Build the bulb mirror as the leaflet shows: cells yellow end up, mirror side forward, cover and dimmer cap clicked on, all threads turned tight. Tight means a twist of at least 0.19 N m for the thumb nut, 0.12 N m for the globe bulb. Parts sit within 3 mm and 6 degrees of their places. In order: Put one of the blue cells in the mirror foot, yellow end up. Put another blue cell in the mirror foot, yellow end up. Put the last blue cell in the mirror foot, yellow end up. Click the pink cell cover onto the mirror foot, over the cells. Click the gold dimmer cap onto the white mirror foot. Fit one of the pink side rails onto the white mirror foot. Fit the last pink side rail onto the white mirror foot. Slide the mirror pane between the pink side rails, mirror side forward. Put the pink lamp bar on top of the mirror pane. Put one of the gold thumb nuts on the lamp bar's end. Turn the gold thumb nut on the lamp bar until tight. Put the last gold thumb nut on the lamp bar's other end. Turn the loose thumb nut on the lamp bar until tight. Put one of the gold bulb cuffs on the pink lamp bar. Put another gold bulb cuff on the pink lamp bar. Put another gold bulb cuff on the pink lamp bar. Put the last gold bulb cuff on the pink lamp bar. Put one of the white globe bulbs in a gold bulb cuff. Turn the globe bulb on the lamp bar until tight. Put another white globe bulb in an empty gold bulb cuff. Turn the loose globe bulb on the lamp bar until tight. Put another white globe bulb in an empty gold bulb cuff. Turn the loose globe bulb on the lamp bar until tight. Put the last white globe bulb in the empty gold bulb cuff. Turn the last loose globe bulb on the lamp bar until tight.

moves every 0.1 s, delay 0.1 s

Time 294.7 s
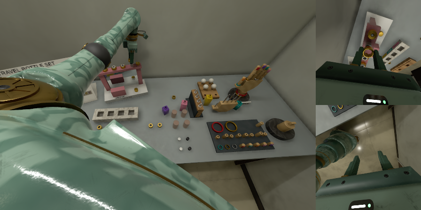C556 R623595238500600500600500492055e624534166 L460603408480598494530500405030e449555343 E535556

L500501500
L501503500
L501504500499499501500
L501505501
L501505501500500501500
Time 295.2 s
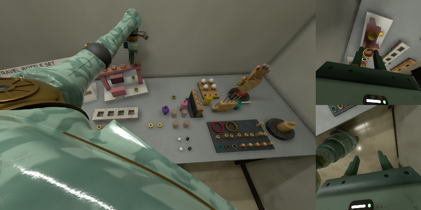C556 R623595238500600500600500492055e624534166 L461605408479598493531499405030e450554343 E535556

L500505500
L499505499
L498503499500500499500
L496501499501500497500
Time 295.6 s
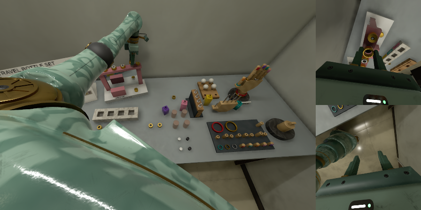C556 R623595238500600500600500492055e624534166 L461607408479597492531499405030e451554343 E535556

L497501499502500494500
L497501499503500492500
L498501499503500491500
L498501499503500491500
